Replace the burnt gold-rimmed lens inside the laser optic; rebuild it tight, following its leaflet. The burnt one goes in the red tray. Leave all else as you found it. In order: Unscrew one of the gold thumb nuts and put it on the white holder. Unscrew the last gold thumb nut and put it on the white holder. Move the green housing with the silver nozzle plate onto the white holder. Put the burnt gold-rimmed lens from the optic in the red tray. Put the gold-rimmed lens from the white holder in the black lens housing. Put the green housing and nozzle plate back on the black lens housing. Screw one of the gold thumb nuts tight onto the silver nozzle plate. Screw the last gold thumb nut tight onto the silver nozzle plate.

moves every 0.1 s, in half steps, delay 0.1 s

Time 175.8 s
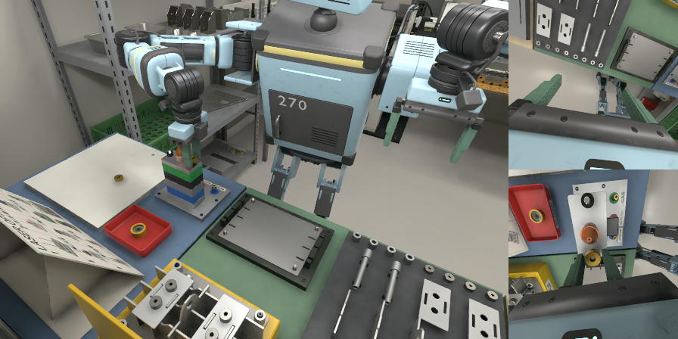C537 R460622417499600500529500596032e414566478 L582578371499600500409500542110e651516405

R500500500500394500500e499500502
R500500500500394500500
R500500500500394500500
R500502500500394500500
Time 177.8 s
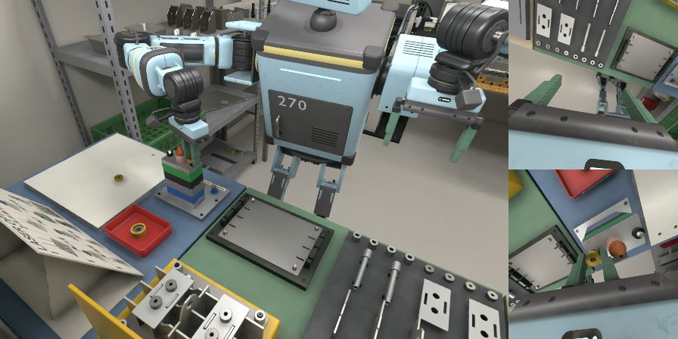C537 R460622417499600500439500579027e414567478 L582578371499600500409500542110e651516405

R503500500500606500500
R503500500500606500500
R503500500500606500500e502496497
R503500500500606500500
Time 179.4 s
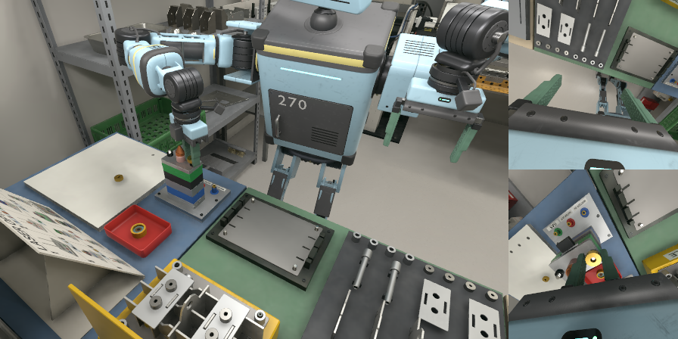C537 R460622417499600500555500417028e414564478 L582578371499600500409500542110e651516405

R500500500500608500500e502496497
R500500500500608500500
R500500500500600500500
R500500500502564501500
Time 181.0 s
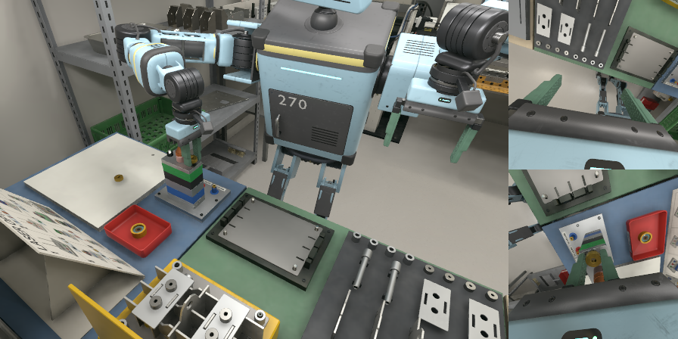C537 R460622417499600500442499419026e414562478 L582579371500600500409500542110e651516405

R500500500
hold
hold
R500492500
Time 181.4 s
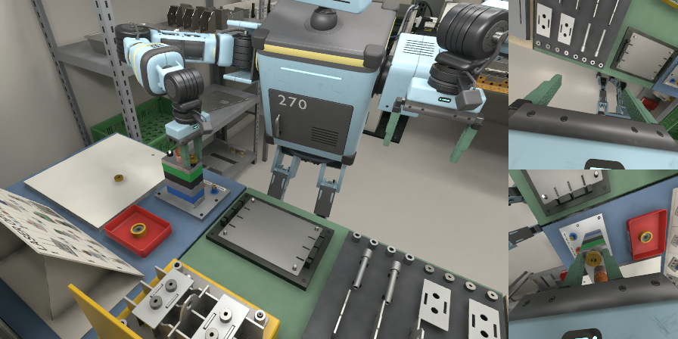C537 R460622417499600500441499419034e414562478 L582578371499600500409500542110e651516405

R500482500
R500470500500496500500
R500462500500490500500
R497458500500476500500
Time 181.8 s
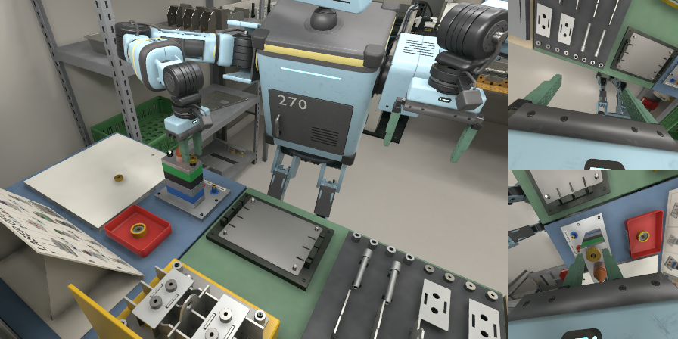C537 R460617417499600500443499418034e414561478 L582578371499600500409500542110e651516405

R490460503500458500500
R475472509500442500500
R459486516500432500505
R442498523500422500500
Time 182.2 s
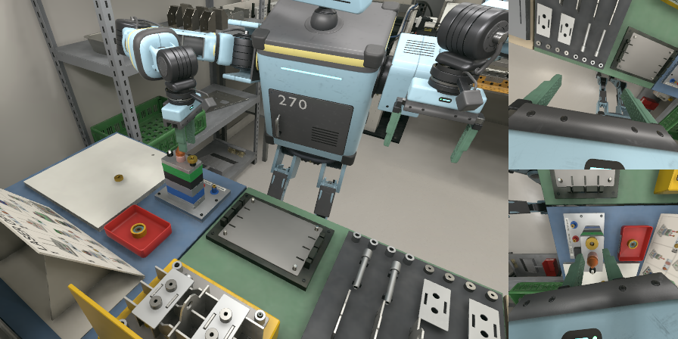C537 R456610418499600500475499403035e414559481 L582578371499600500409500542110e651516405

R428506527500416500500
R422510528502414501500e489512560
R424508527500414500500
R426508526500414500500
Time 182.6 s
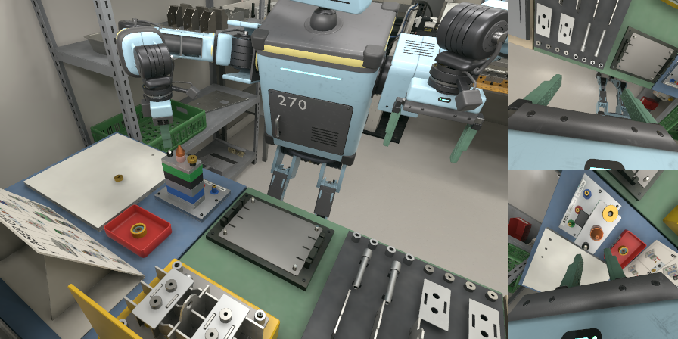C537 R441611424500600500537500407039e411562493 L582579371499600500409500542110e651516405

R428508527499416502500
R427510529499416502500
R425510528500416500500
R426508526500416500500
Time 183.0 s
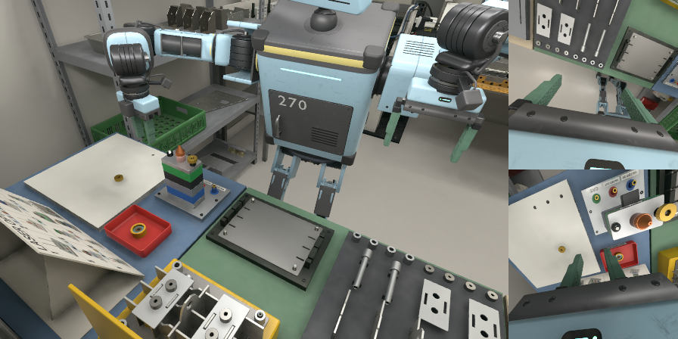C537 R424613431500600500585500447039e410566504 L582578371499600500409500542110e651516405

R426508526499414502500
R425510528499414502500
R426510526499414502500e503502528
R429512526500414503500e503500522
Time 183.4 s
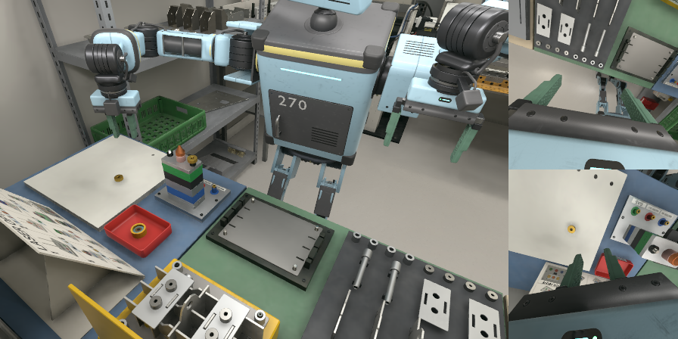C537 R408615437500600500600500509039e411569512 L582578371499600500409500542110e651516405

R436522524502410501500e502504517
R444538523502406501500e502508514
R458550515499404502500
R471564511500402500500
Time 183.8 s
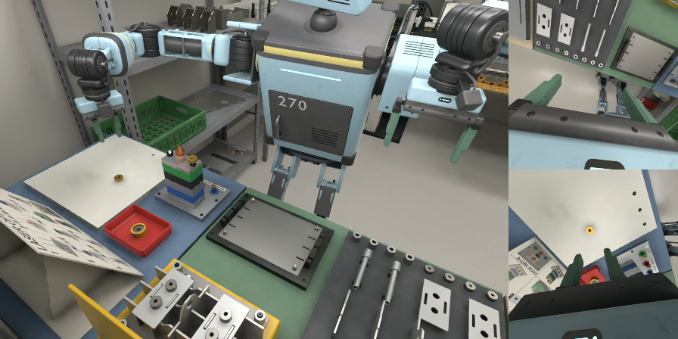C537 R395621442499600500571501571039e411569517 L582578371499600500409500542110e651516405

R485572506500406500500
R494574501499414502500
R500568500499426502500
R503558500500440500500
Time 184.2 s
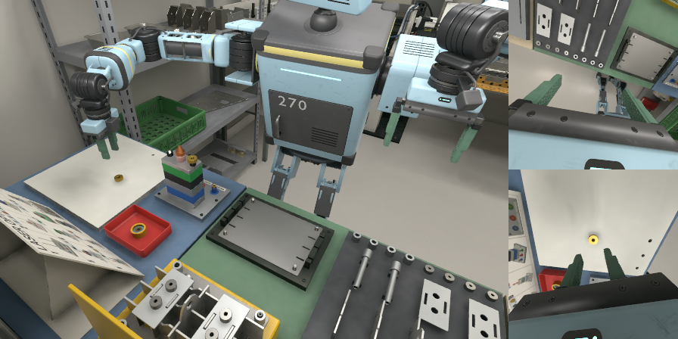C537 R392637443499600500510500599039e411573517 L582578371499600500409500542110e651516405

R500548500500456500500
R500544500500474500500
R500534500500488500500
R500522500
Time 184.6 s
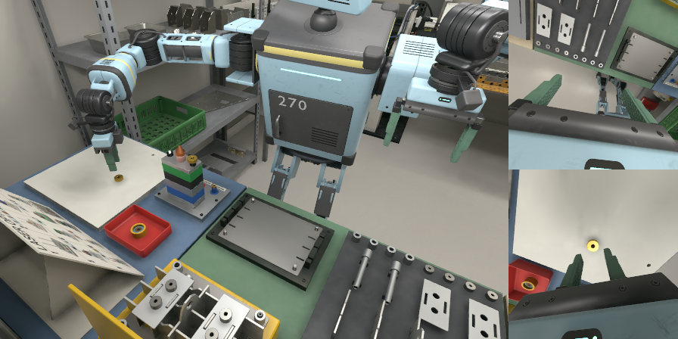C537 R392647443500600500482500598039e411575516 L582578371499600500409500542110e651516405

R500514500
hold
hold
R500500500
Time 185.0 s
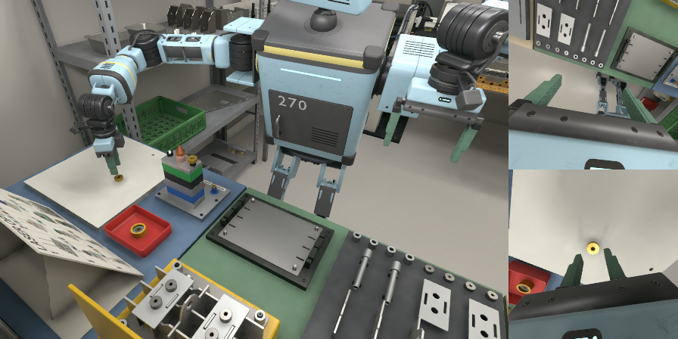C537 R392650443500600500481500598039e411575515 L582578371499600500409500542110e651516405

R502506501
R502514501
R503526500
R501534498
R500536500
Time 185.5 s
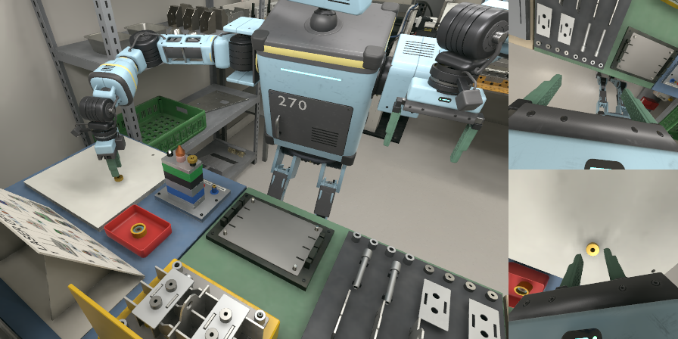C537 R392653443500600500481500598039e411576514 L582578371499600500409500542110e651516405

R500534500
R501526498
R500516500e499496492
R500508500
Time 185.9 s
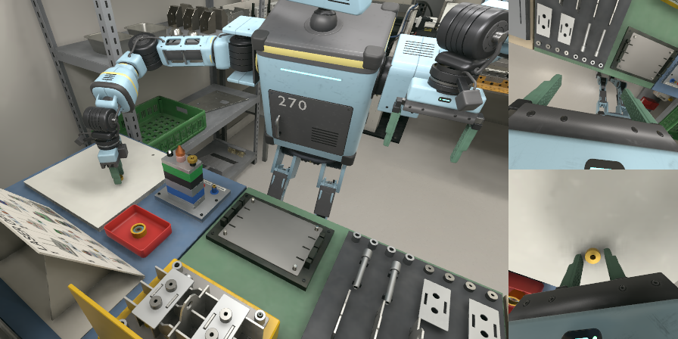C537 R392660443500600500481500598039e411578512 L582578371499600500409500542110e651516405

hold
hold
R502500501500500500497
hold
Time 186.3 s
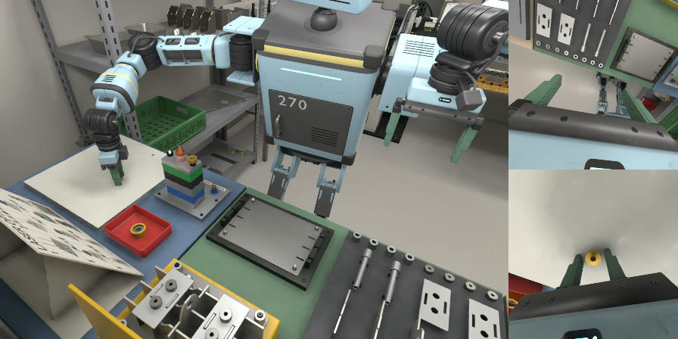C537 R392661443499600500481500598039e411577512 L582578371499600500409500542110e651516405

R500500500500500500497
R500500500500500500497
hold
R499500502500500500497
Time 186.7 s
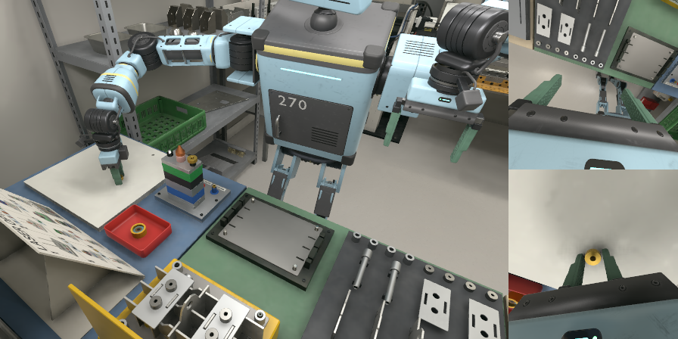C537 R393661443499600500481500598033e411577512 L582578371499600500409500542110e651516405

hold
R500500500500500500497
hold
R500500500500500500497
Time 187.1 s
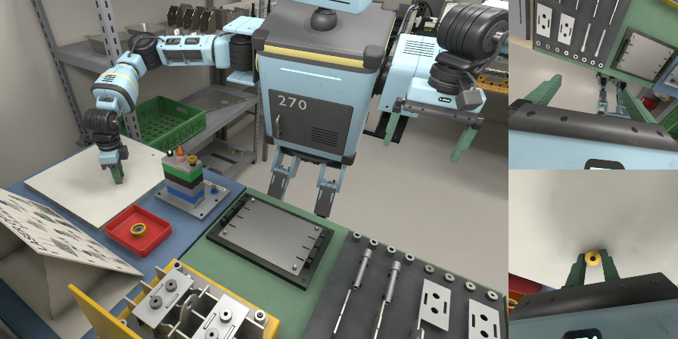C537 R392661443499600500481500598028e411577512 L582578371499600500409500542110e651516405

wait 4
R500494500
R498486499500498500500
R498474499500494500500
R501462498500488500500
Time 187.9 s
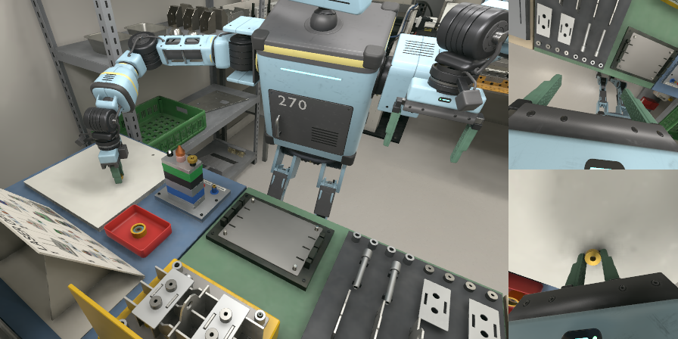C537 R392660443499600500481500598027e411577512 L582578371499600500409500542110e651516405

R504448498500478500500
R510440497500466500500
R521432493500456500500
R537426488502448501500
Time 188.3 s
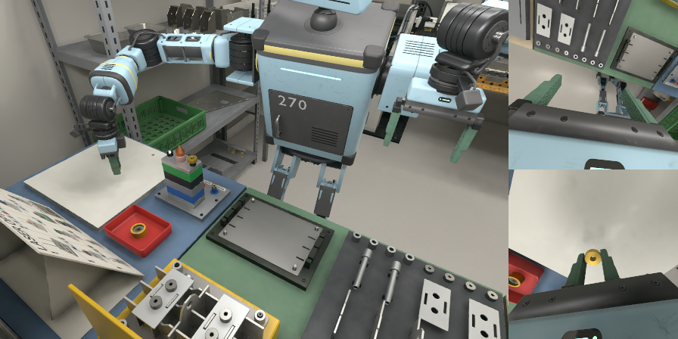C537 R393649443499600500465500593027e411575515 L582578371499600500409500542110e651516405

R556428483502444501500
R573432478500440500500
R582436475501438498500
R585438475501440498500
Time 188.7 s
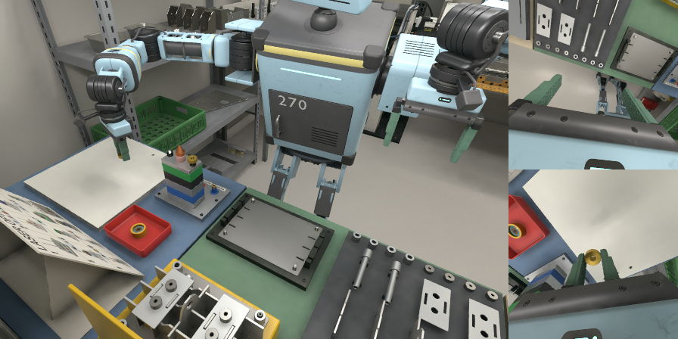C537 R405633439499600500429499571027e411572516 L582578371499600500409500542110e651516405

R586440474501442498500e496480466
R584442474500442500500e497476462
R580446476500444500500
R572450480501450498500
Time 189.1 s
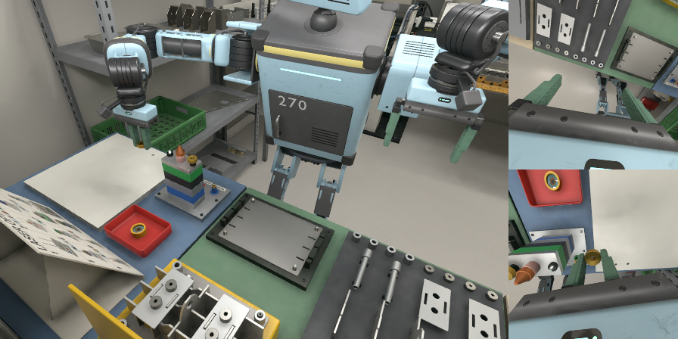C537 R424620433499600500405499532027e410568509 L582579371500600500409500542110e651516405

R560458481501458498500
R551466484500464500500
R540476488500470500500
R530486491501476498500
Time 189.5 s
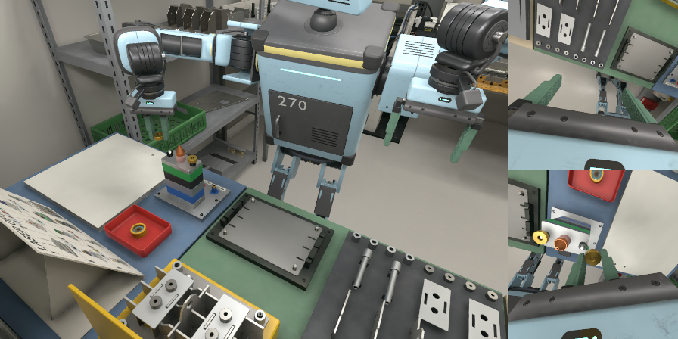C537 R437610429499600500400499498027e410565500 L582578371499600500409500542110e651516405

R519504495501480498500
R507518498500484500500
R503524500500490500500
R500522500
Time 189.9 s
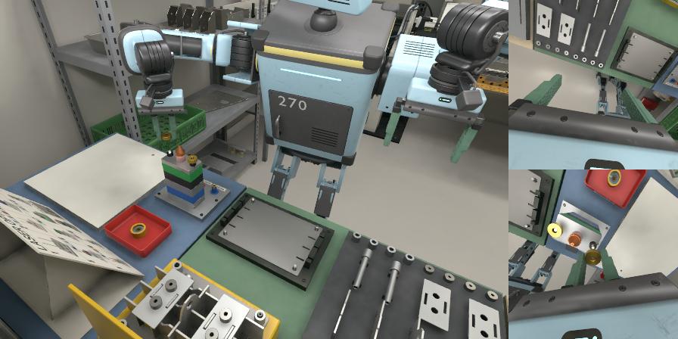C537 R442611428499600500402499482027e410564497 L582578371499600500409500542110e651516405

R500516500
R500512500
R500508500
hold
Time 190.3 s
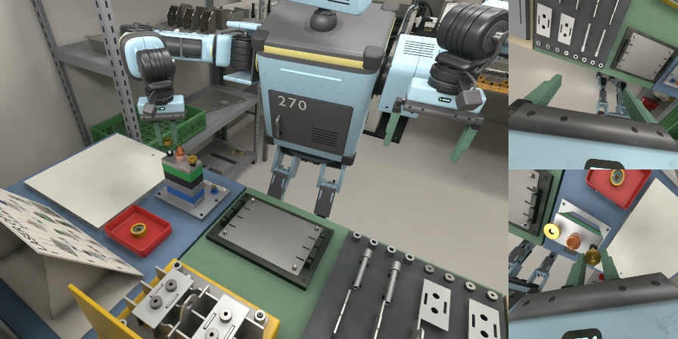C537 R442614428499600500402499481027e410566497 L582578371499600500409500542110e651516405

hold
hold
R499506502500500500490
R500512503500500500490
R500518503498500499490
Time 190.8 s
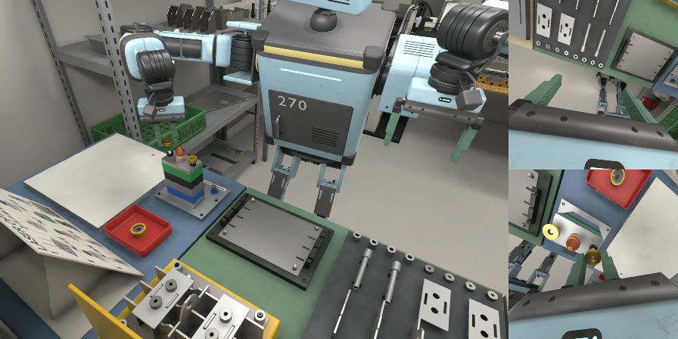C537 R442615428499600500402499481027e410566497 L582578371499600500409500542110e651516405

R499520504
R499518504e501498506
R500514500
R500510500
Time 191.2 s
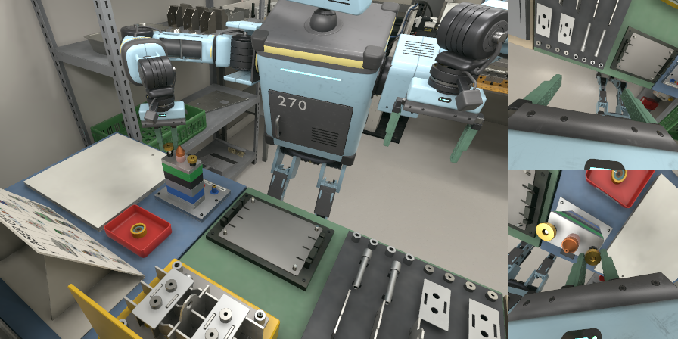C537 R442620429500600500402500481027e410567499 L582578371499600500409500542110e651516405

R500510500
hold
hold
hold
R500506500500544500500
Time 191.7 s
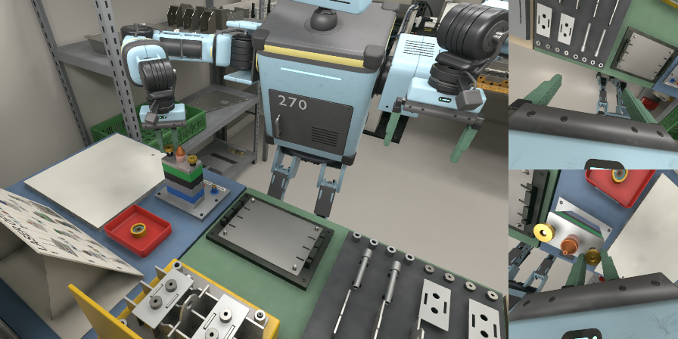C537 R442621429500600500402499481027e410567499 L582578371499600500409500542110e651516405

R500506500500590500500
R500506500501606498500
R498506499501608498500e500498500
R497506500500608500500
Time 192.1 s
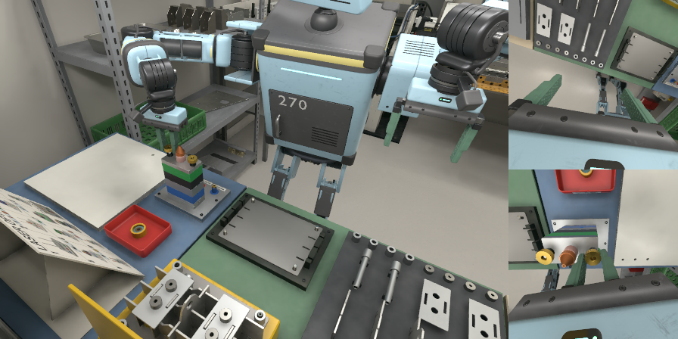C537 R442621429500600500409500542027e410568498 L582578371499600500409500542110e651516405

R497506500500606500500
R497506500501608498500
R496506502501608498500e501498498
R496506502500608500500
